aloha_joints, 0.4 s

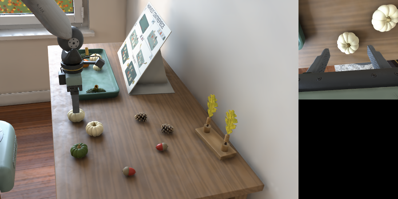R joints 41 9 -33 139 9 34 11, 141 -302 70, 0 0 -100, -100 3 0, 80. Torso joints 391. Camera -767 -252 635, 81 -28 -52, -29 -96 6
[0.710, 0.159, -0.568, 2.423, 0.150, 0.591, 0.199, 0.73, 0.391]

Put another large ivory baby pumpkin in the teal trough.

[0.779, 0.274, -0.507, 2.448, 0.287, 0.473, 0.070, 0.63, 0.391]
